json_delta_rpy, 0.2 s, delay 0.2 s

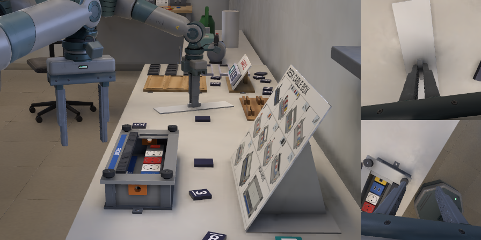R 444 -341 173, 0 0 -100, -93 -37 0, 70. L 668 543 18, 0 0 -100, 39 -92 0, 11. Base. Camera 672 -1435 533, -3 96 -28, 100 3 0

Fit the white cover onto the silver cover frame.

{"left": {"position": {"x": -3.1, "y": -15.8, "z": 30.0}, "rotation": {"roll": 0.0, "pitch": 0.2, "yaw": -4.0}, "grip": 0.00}}
